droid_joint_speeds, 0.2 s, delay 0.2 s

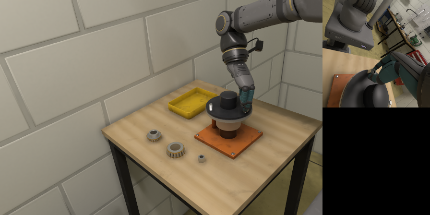R joints -21 24 -30 90 30 102 -153, 398 41 130, 0 0 -100, -77 64 0, 5, tips 14 26 104, 13 51 105, 5 37 55. Torso joints 450. Base. Camera 67 562 504, 69 -52 -51, -65 -75 -12

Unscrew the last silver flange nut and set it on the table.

[0.00, 0.00, 0.00, 0.00, 0.00, 0.00, 0.00, 1.00, 0.000, 0.000, 0.000, 0.000, 0.000, 0.000, 0.000, 0.000, 0.000, 0.000, 0.000, 0.000, 0.00]
